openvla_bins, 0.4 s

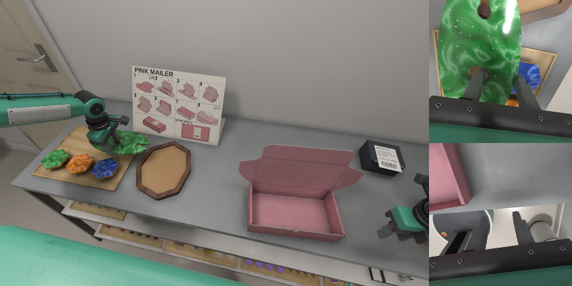R 473 244 546, 0 65 76, 99 10 -8, 40. L -392 15 796, -1 65 76, -19 75 -64, 48. Base. Head 12 49. Camera 1523, 0 -65 -76

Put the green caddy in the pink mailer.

128 128 128 128 128 128 92 193 157 103 128 126 127 89 128 128 128 128 128
